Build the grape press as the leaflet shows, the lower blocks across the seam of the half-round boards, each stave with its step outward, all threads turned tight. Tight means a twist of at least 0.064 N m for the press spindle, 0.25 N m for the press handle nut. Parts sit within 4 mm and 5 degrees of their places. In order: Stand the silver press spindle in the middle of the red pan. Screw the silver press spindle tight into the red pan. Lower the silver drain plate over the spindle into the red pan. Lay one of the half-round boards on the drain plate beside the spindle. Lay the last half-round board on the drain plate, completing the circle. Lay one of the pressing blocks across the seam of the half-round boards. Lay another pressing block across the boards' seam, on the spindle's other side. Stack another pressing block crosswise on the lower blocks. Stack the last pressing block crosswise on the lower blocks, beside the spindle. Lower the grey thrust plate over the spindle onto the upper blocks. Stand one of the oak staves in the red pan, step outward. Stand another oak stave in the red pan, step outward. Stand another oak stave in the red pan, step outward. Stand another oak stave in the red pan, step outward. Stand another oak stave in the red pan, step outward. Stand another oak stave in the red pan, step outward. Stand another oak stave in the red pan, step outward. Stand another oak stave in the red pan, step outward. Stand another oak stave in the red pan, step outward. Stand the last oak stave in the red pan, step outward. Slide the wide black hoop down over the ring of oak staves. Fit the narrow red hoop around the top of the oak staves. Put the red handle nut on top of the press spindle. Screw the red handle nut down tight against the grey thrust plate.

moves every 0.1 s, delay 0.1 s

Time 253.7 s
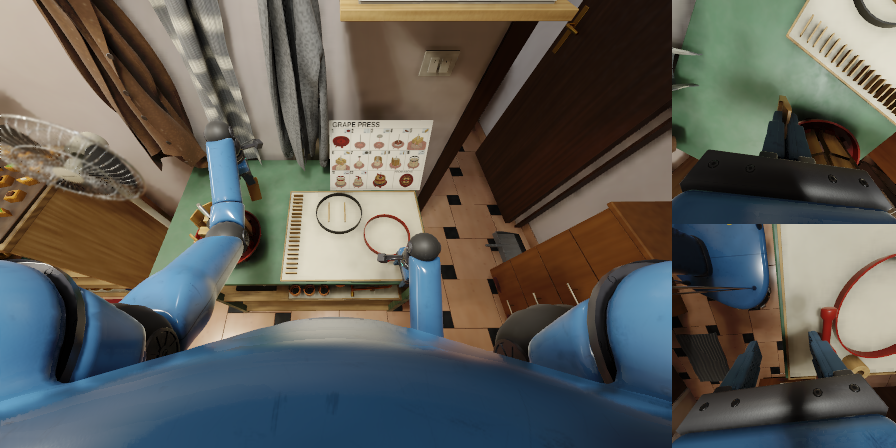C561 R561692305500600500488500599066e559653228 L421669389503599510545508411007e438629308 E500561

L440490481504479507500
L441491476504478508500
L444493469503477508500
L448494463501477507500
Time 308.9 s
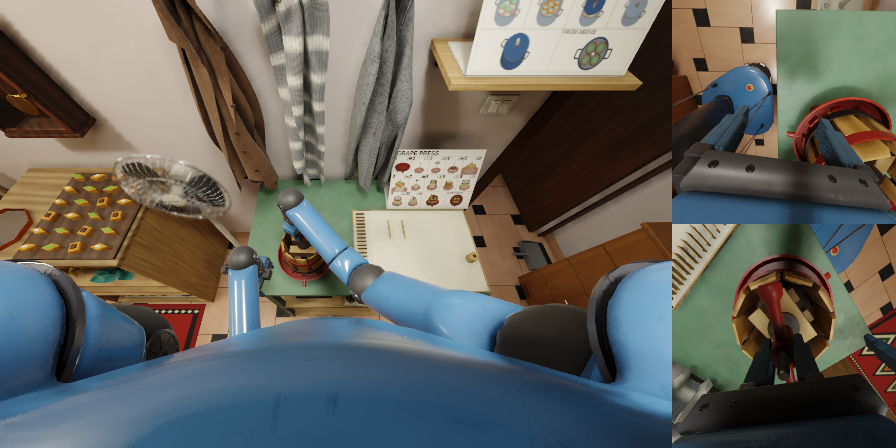C561 R472696344500600501450500413028e525639283 L441709305500600501517499598094e455653226 E500561

R501500497499552500500
R501500497499552500500
R501500497499551500500
R501500497499548500500
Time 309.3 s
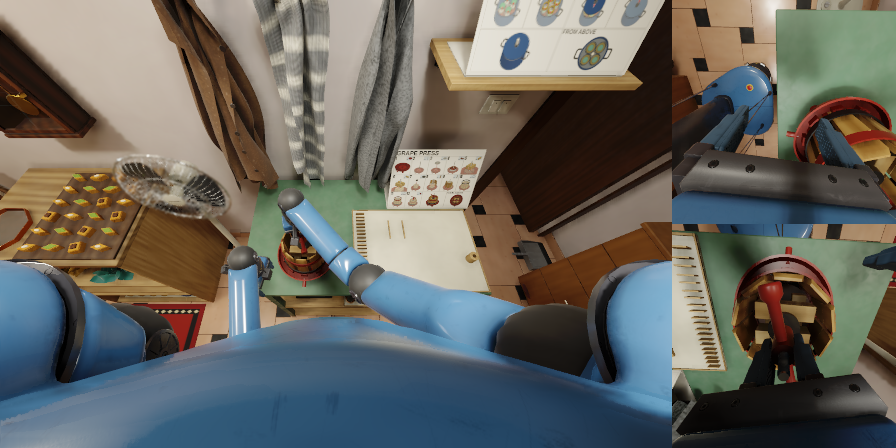C561 R473696344500600501401500486028e525639284 L441709305500600501517499598094e455653225 E500561

R501501497499541500514
R500501497500524500500
hold
hold
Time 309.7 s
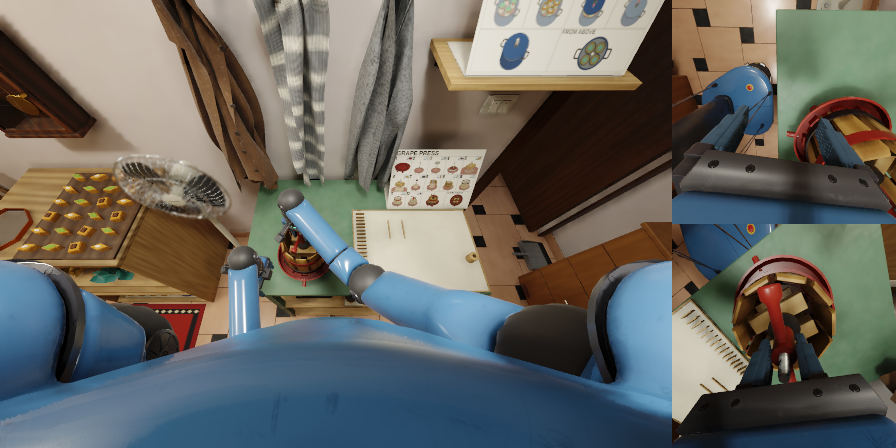C561 R473696344500600501406500535041e525639284 L441709305500600501517499598094e455653226 E500561

R500498499499500501500
R501487500
R500477500500500500500
R498480496
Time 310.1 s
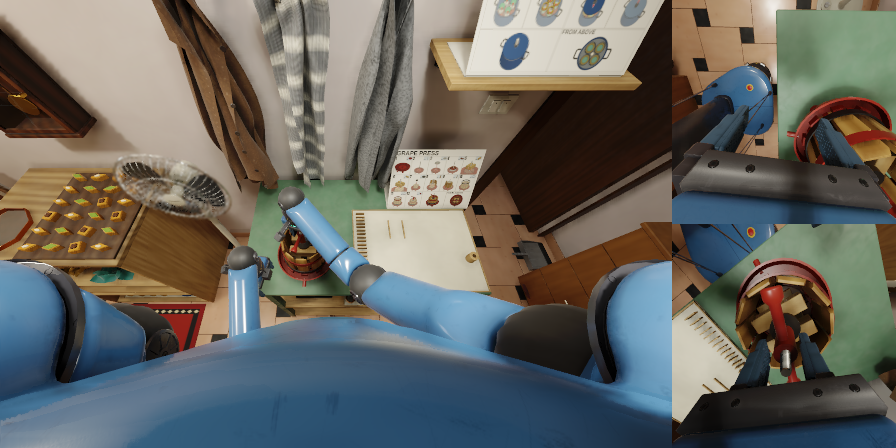C561 R473692344499600500406499535042e526639284 L441709305500600501517499598094e455653226 E500561

R498488489500500499460
R501495479500500499460
R506499474500500500460
R515503480
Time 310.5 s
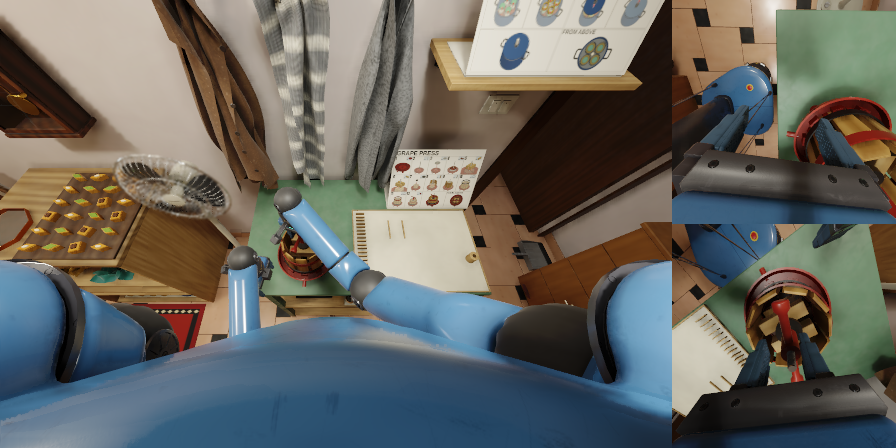C561 R473688339500600500406500535042e526641281 L441709305500600501517499598094e455653226 E500561

R521506490
R515514497
R505520500
R500514501500500500469
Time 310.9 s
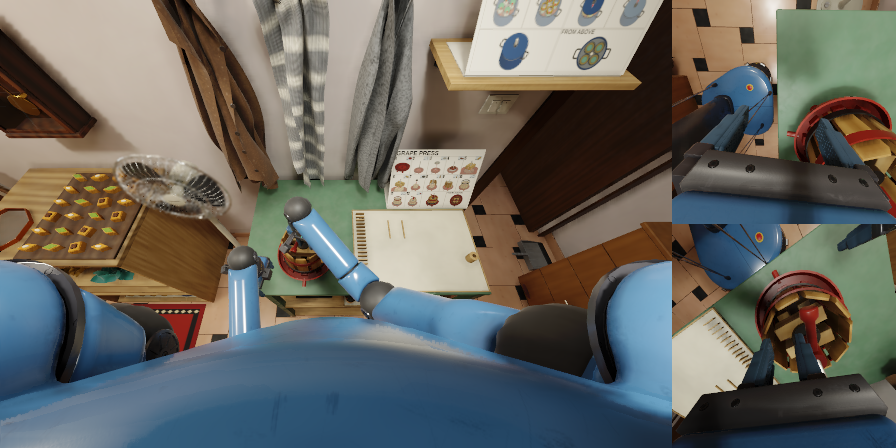C561 R479692333500600500406500535024e532645275 L440709305500600501517499598094e455653226 E500561

L499500500
hold
hold
hold
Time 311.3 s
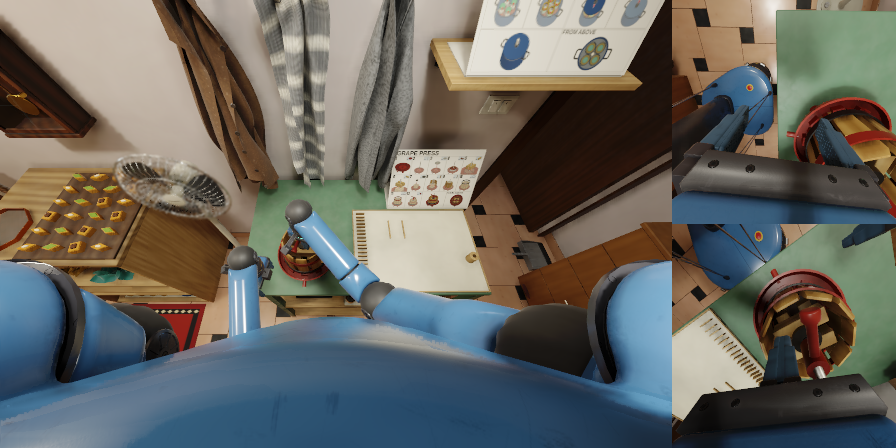C561 R479695333500600500406500535000e533646275 L441709305500600501517499598094e455653226 E500561

hold
hold
hold
hold
